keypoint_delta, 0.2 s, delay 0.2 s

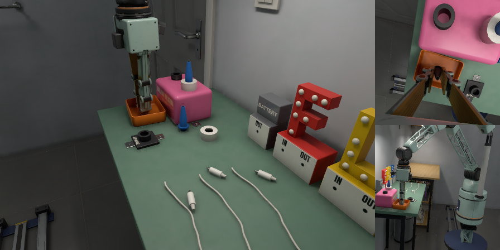R -136 323 677, 0 100 0, 51 0 -86, 19. Camera 369, 0 51 86, 100 1 0

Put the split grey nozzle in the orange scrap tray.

R500500500490500517510500483
